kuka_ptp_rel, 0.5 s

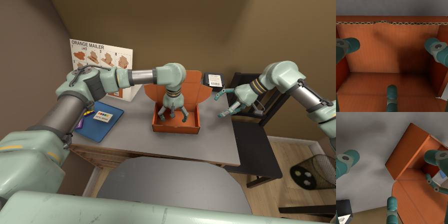R joints 60 49 -56 92 128 -99 -26, 514 -221 135, -1 53 -85, -2 85 53, 99, tips 0 -58 147, 50 29 147, -50 29 147. L joints 79 16 -89 93 112 -105 52, 488 12 93, 0 -4 -100, -52 85 -3, 99, tips 0 58 146, 50 -29 147, -50 -29 147. Torso joints 406. Base. Head 5 52. Camera 101 4 614, 61 6 -79, 9 -100 0

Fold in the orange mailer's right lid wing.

R: PTP_REL {A1 1.54, A2 -5.77, A3 -0.85, A4 -6.47, A5 -2.14, A6 -0.11, A7 -1.06}
R: GRIP(99.7)
L: PTP_REL {A1 -6.10, A2 -1.99, A3 -1.50, A4 -5.53, A5 -7.45, A6 3.40, A7 -4.20}
L: GRIP(99.4)
